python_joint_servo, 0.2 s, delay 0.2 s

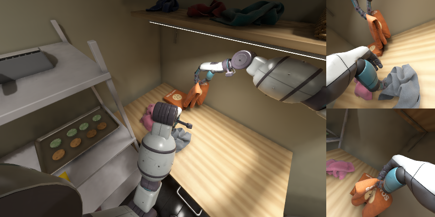R joints 89 46 -75 93 94 -45 -18, 783 -87 1101, 12 22 -97, 52 82 25, 0, tips 23 52 151, 31 71 154, 6 69 153. L joints 18 -12 -17 133 -15 -101 -1, 523 29 965, 1 1 -100, -99 12 0, 49, tips 21 -23 153, 30 -93 154, 6 -93 155. Torso joints 533. Base. Head 12 48. Camera 151 17 1508, 65 14 -74, 21 -98 0
right.servo_j([1.560, 0.803, -1.305, 1.630, 1.642, -0.779, -0.307])
right.gripper.move(0.000)
right.move_thumb(0.023, 0.052, 0.151)
right.move_index(0.031, 0.071, 0.154)
right.move_middle(0.006, 0.069, 0.153)
left.servo_j([0.311, -0.202, -0.294, 2.320, -0.270, -1.761, -0.015])
left.gripper.move(0.049)
left.move_thumb(0.021, -0.023, 0.153)
left.move_index(0.030, -0.093, 0.154)
left.move_middle(0.006, -0.093, 0.155)
torso.move(0.533)
base.move(0.000, 0.000, 0.000)
head.move(0.209, 0.837)

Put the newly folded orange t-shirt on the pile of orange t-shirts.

right.servo_j([1.605, 0.695, -1.329, 1.505, 1.633, -0.851, -0.310])
right.move_thumb(0.024, 0.072, 0.142)
right.move_index(0.029, 0.054, 0.147)
right.move_middle(0.007, 0.063, 0.150)
left.servo_j([0.312, -0.203, -0.293, 2.321, -0.268, -1.762, -0.015])
left.gripper.move(0.050)
left.move_index(0.030, -0.092, 0.154)
